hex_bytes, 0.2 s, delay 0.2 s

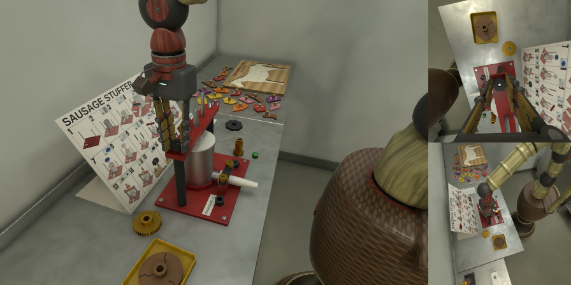R -79 336 472, 1 100 0, -90 1 44, 30. Camera 560, 1 58 81, 100 -2 0

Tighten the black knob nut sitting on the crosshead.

8008008007F68018039A9
